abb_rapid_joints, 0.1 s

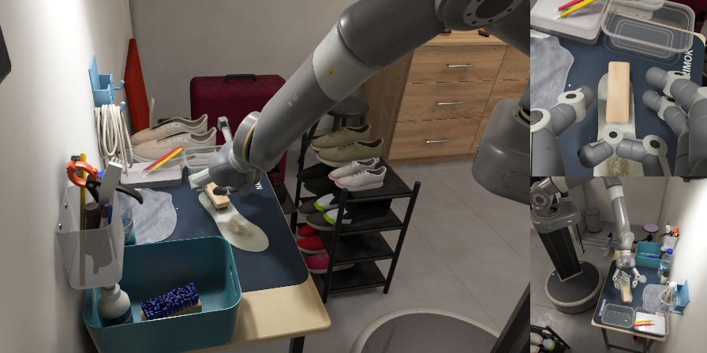R joints -67 64 -39 104 140 -15 36, 652 199 805, 60 -36 -71, -51 -86 0, 60, tips 0 -42 176, 30 41 178, 0 41 178, -30 -25 119. Torso joints 771. Camera 160 844 1336, 42 -73 -54, -85 -53 5
MoveAbsJ [-66.8,63.9,-39.5,104.3,140.3,-15.0,36.4], vmax, fine, tool0;
g_MoveTo 60.0;
Set_thumb [0.0,-42.4,175.9];
Set_index [30.3,40.9,178.3];
Set_middle [0.0,40.9,178.3];
Set_ring [-30.3,-25.1,118.7];
Set_torso [770.9];

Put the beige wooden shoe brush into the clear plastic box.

MoveAbsJ [-67.1,67.6,-39.4,102.9,140.4,-13.7,38.5], vmax, fine, tool0;
g_MoveTo 60.1;
Set_thumb [0.0,-42.3,176.2];
Set_index [30.3,40.6,178.3];
Set_middle [0.0,40.6,178.3];
Set_ring [-30.3,-25.2,119.5];
